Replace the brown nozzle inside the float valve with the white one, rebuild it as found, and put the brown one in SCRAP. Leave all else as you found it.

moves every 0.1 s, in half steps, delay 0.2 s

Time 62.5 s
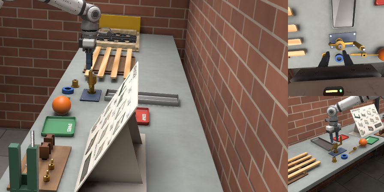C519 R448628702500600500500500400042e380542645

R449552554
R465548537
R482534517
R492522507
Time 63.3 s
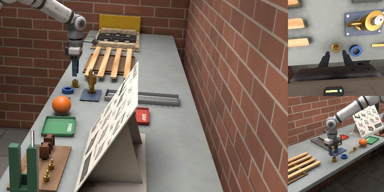C519 R432642719500600500500500400042e375546655

hold
R500516500
R500532500
R500546500
R500546500
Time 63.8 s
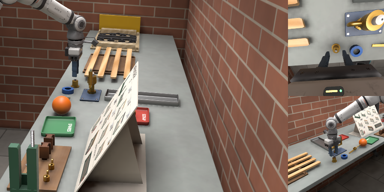C519 R432643719500600500500500400042e375547655

R500538500
R500528500
R498516500
hold
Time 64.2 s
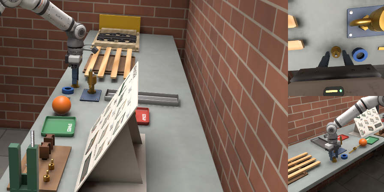C519 R432651719500600500500500400042e377550657

R500502500
R500502500500500500460
R500502500500500500460
R500502500500500500460
hold
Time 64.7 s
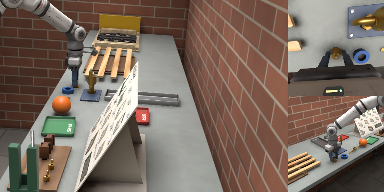C519 R432653719500600500500500400042e378550658

R500502500500500500467
hold
hold
hold
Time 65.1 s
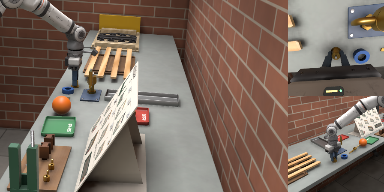C519 R432653719500600500500500400026e378550658

R500480498
R503456495
R516432483
R527420471
R540420456
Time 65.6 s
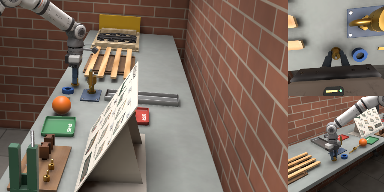C519 R432649719500600500500500400026e377549657

R551424446
R558436439
R559444437
R554460440
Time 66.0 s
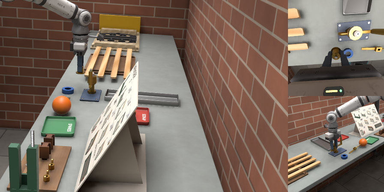C519 R440633710500600500500500400026e377543649

R546478449
R530504468
R516520485
R505520497
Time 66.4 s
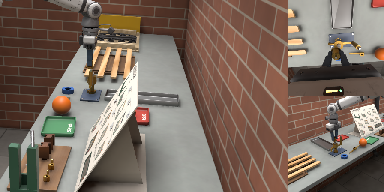C519 R451623698499600500500500400026e380541642

hold
hold
hold
R498512500
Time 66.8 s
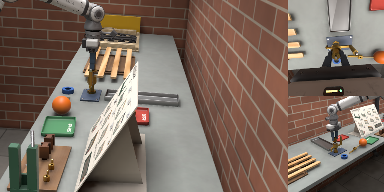C519 R453626696500600500500500400026e382542642

R498522500
R500524500
R500520500
R500518500
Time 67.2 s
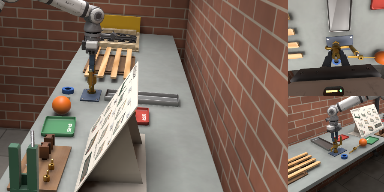C519 R453629696500600500500500400026e382543642

R500518500
R500512500
hold
hold
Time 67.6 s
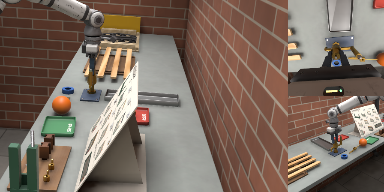C519 R453632696500600500500500400026e383544643

R498504500500500500512
hold
R500504500
R500502500
hold
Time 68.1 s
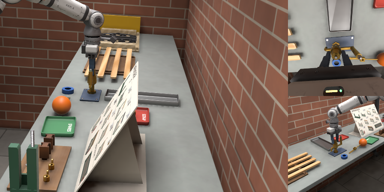C519 R453632696500600500500500400038e383544643

hold
R500482500500500500526
R498464500
R494460501
R484476500
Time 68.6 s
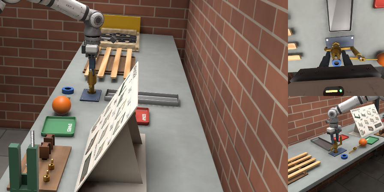C519 R453631696500600500500500400038e383543643

R463504502
R438530503
R419552505
R413562505500498500500
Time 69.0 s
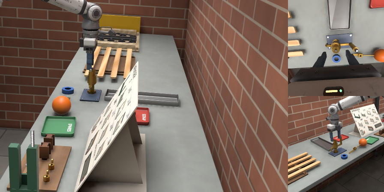C519 R449626696500600500500500400064e379540642

R423562506
R438552503
R463538502
R480524500
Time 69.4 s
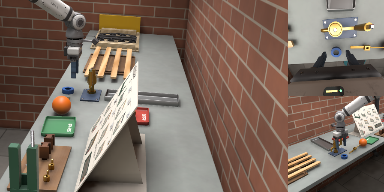C519 R433638697500600500501500400064e372535642

R492514500
R498508500
hold
hold
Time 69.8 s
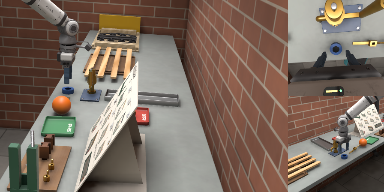C519 R427643698500600500501500400064e371535643

hold
hold
R500518500
R500536502
R500548502
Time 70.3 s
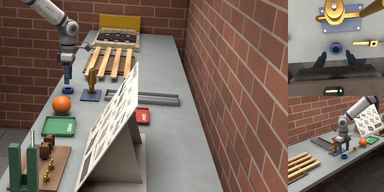C519 R427643698500600500501500400064e371535643

R500548500
R498542498
R500532500
R500518500
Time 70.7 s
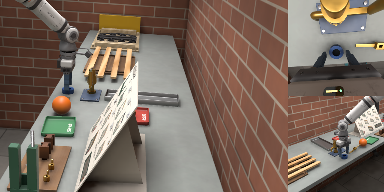C519 R427651698500600500501500400064e373538646

R500506500
hold
R500500500500500500460
R500502500500500500460
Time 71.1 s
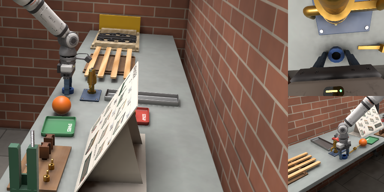C519 R427656698500600500501500400064e375540647

R500502500500500500460
R500502500500500500460
R500502500500500500460
R500502500500500500490
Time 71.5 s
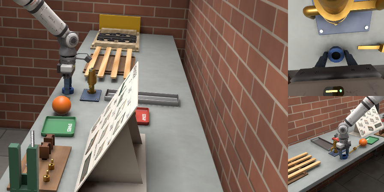C519 R427655698500600500501500400051e375540647

R500502500500500500490
R500502500500500500490
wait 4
R500478500
R502452500
R506422499
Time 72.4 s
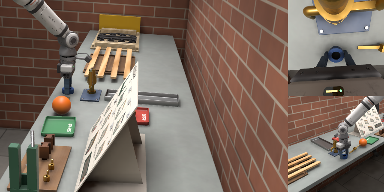C519 R427655698500600500501500400049e375540647

R515406499
R529398498
R544402495
R567418494
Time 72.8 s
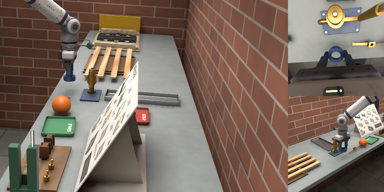C519 R429638698500600500501500400049e371535643

R583436496
R587462495
R579486497
R552510497
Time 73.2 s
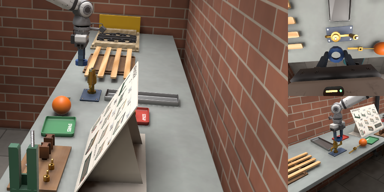C519 R444622697499600500501500400049e374535640

R525526499
R506522499
hold
hold
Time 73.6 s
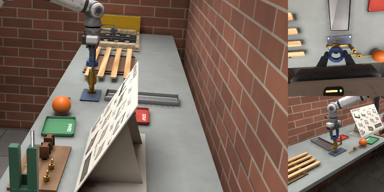C519 R453623696499600500501500400049e381541642

hold
R500516502
R500532500
R500542500
R498542500
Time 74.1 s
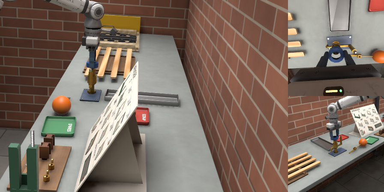C519 R453625696500600500501500400049e382542642

R498536500
R500526500
R500520500
R500518500
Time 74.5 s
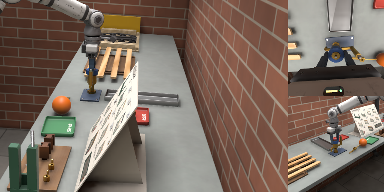C519 R453633696500600500501500400049e383544643

R500512500
hold
hold
R500506500500542500500
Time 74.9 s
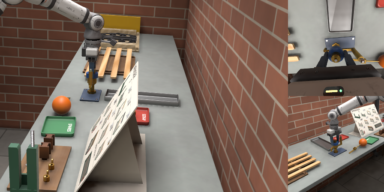C519 R453635696500600500501500400049e384545643

R500506500500584500500
R500506500500604500500
R500506500502606500500
R500506500502606500500
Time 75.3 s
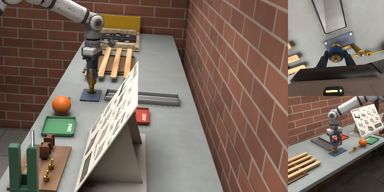C519 R453635696500600500464500407049e384545644

R500506500502606500500
R500506500502606498500
R500506500502608498500
R500506500502608498500
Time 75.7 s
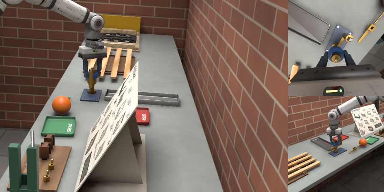C519 R453636696500600500410499456049e384545644

R500506500502606498500
R500506500502606498500
R500506500500600498500
R500506500500566498500
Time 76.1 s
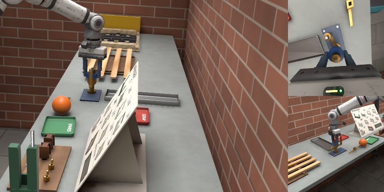C519 R453636696499600500404499529049e384545644

hold
hold
hold
R500506500500500498510
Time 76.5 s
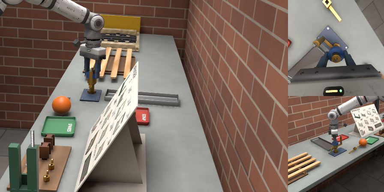C519 R453636696499600500422500563049e384545644

hold
hold
hold
R500500500500476500500
R500500500500432500500
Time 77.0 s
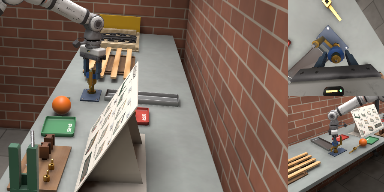C519 R453636696500600500422500563059e384545644

R500502500500400500500
R498502500500388500500
R500502500498386500500
R500500500498384500500
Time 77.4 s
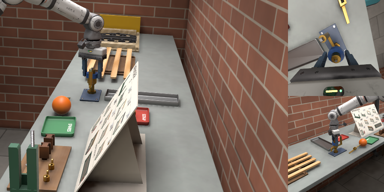C519 R453636696500600500404500527059e384545643

R500500500500384500500
R500502500500386500500
R500502500498386500500
R500502500498386500500
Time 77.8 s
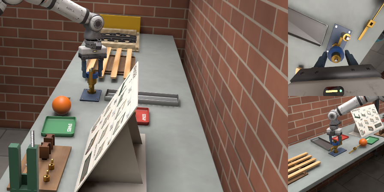C519 R453636696500600500415500447059e384544643

R500502500500386500500
R500502500500386500500
R498502500498384500500
R498500500498384500500
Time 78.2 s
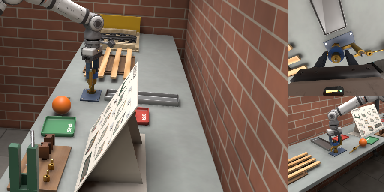C519 R453636696500600500480500402059e384545643

R500500500498386500500
R500502500500386500500
R500502500500386500500
R500502500498386500500
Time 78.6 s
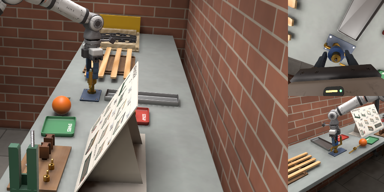C519 R453636696500600500559500419059e384544643

R500500500498386500500
R500502500498384500500
R500502500500384500500
R500502500500386500500
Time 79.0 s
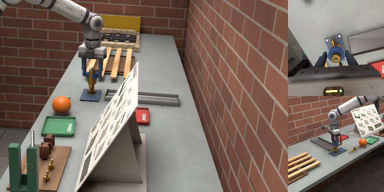C519 R453636696500600500599500488059e384544644

R500502500498386500500
R500502500498386500500
R500502500500384500500
R500502500500384500500
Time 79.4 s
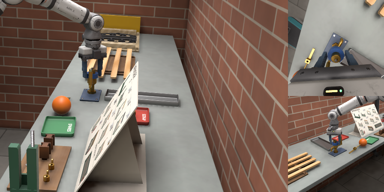C519 R453636696500600500577500564059e384545644

R500502500500386500500
R498500500498386500500
R498502500500410500500
R500502500500454500500
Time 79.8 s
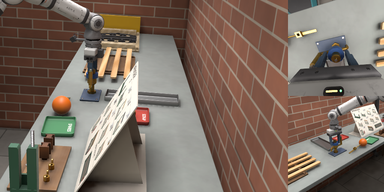C519 R453636696500600500505500600059e384545644

hold
hold
R498502500500500500500
R498502500500500500460
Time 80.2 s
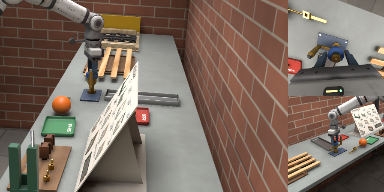C519 R453636696500600500464500593059e384545644

R500502500500500500460
R500500500500500500460
R500500500500500500490
R500502500500524500490
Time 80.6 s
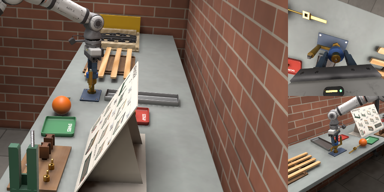C519 R453636696500600500464500593051e384545644

R500502500500568500490
R500502500500602500500
R500502500502614500500
R500502500502614498500
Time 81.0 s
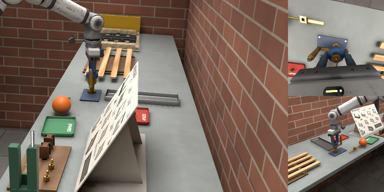C519 R453636696500600500485500599050e384545644

R500502500502614498500
R500502500502616500500
R500502500502616500500
R500502500502614498500
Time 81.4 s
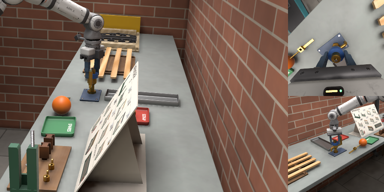C519 R453636696500600500561500579050e384545644

R500502500500614498500
R500502500500616498500
R500502500502616498500
R500504500502614498500
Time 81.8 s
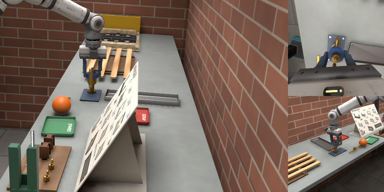C519 R453636696499600500600501509050e384545644

R500504500500614498500
R498504500500616500500
R498504500500616500500
R498504500500614500500
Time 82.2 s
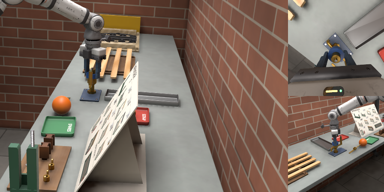C519 R453636696500600500574500433050e384545644

R498504500500614500500
R498504500502614500500
R498504500502616500500
R498504500502616500500
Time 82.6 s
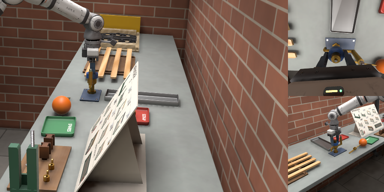C519 R453636696500600500501500400050e384545644

R498504502502614500500
R498504502502614500500
R500504502502616498500
R500504502502616498500
